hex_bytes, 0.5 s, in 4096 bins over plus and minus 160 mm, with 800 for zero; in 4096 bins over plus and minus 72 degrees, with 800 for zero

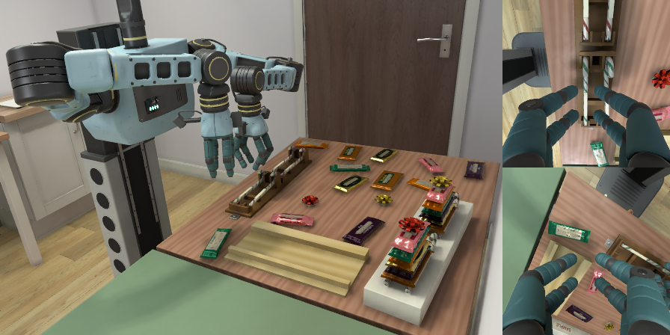R -95 373 842, 0 100 0, 2 0 100, 22, tips 18 -19 131, 19 19 131, -19 19 131, -19 -20 131. L -31 447 1029, -2 100 -1, 85 1 -53, 20, tips 19 18 131, 19 -18 131, -19 -17 131, -19 18 131. Base. Camera 544, -3 41 91, 100 8 0

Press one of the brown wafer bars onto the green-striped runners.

800800800800800800CCB800800800800800800800800800800800800800800800800800800D288008008008008008008008008008008008007DC895719
